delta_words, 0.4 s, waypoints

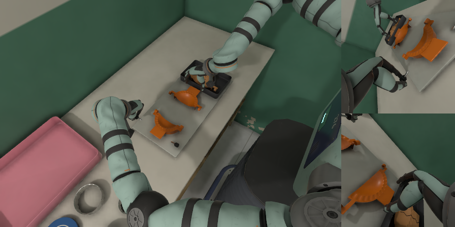R 83 604 536, 0 100 0, -78 0 62, 63, tips 13 2 105, 17 77 105, 3 76 106. L -151 611 390, -18 97 14, -59 1 -81, 5, tips 14 -26 104, 13 -49 106, 6 -38 52. Base. Camera 678, -2 84 54, 100 3 0

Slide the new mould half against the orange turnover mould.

R left 3 down 35 ccw 2 close 1t500501500i500499500m500499500 L right 0 close 5t500490497i501510497m500500500 B500500500
